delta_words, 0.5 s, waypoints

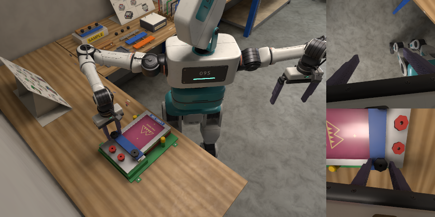R -260 920 645, 0 100 -1, -77 0 -63, 49. L 529 738 689, 0 100 0, -100 0 -7, 128. Base. Camera 1026, -2 75 66, 100 2 0

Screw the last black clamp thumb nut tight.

R right 0 ccw 23 L right 0 B500500500
